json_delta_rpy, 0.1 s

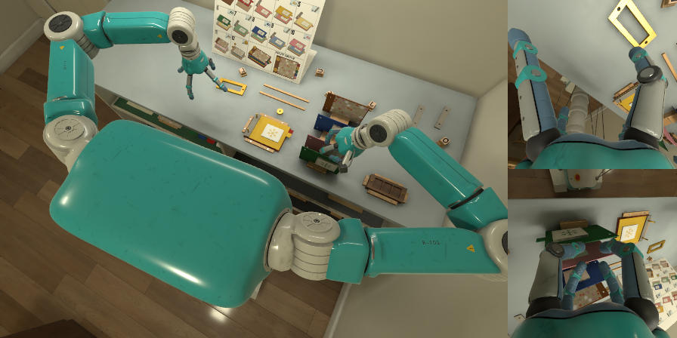R 346 -267 153, 2 41 -91, 76 59 28, 32, tips 0 -23 123, 22 0 123, 0 23 123, -22 0 123. L 430 214 159, 0 0 -100, 100 -10 0, 124, tips 0 69 123, 93 0 111, 0 -69 123, -95 0 110. Base. Camera -13 -217 845, 29 19 -94, 39 -92 -6

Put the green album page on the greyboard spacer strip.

{"right": {"position": {"x": -1.9, "y": -5.7, "z": -6.6}, "rotation": {"roll": 0.7, "pitch": 0.0, "yaw": -0.2}}, "left": {"position": {"x": -0.3, "y": -0.1, "z": 0.2}}}
